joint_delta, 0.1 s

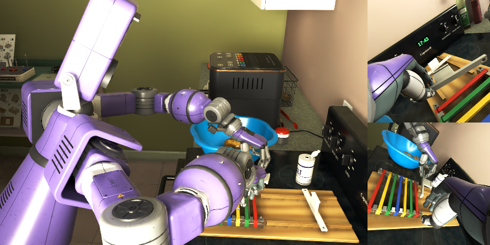R joints 81 108 -56 134 95 -37 4, 394 -315 144, 16 7 -98, 89 43 18, 17, tips 15 31 124, 24 63 126, 6 63 125, -10 40 66. L joints 107 9 -81 80 69 -46 23, 561 -182 108, 5 -24 -97, -60 77 -23, 1, tips 15 -39 124, 23 -55 126, 6 -55 125, -10 -42 56. Torso joints 438. Base. Camera -136 -852 693, 49 77 -41, 84 -54 0

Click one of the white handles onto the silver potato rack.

R428518550496538542471499t500500500i500500500m500500500r500500499 L495511506509512512477499t502481492i498510496m499510495r500500500 B500500500
